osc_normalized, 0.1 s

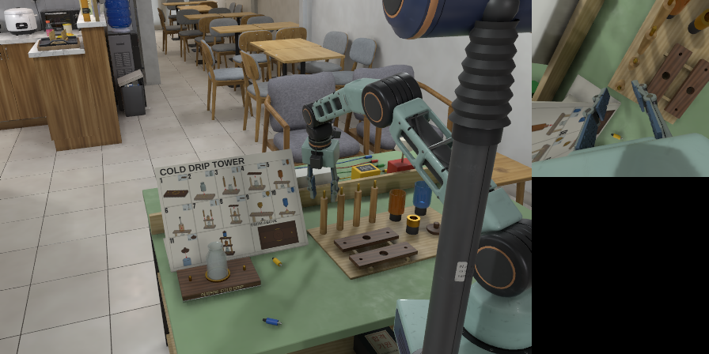R 647 277 155, 23 -9 -97, -35 -94 0, 52. Base. Camera -659 359 805, 91 6 -41, 6 -100 -2

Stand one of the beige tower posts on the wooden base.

[0.018, -0.006, -0.069, 0.000, 0.000, 0.000, 0.25, 0.000, 0.000, 0.000]
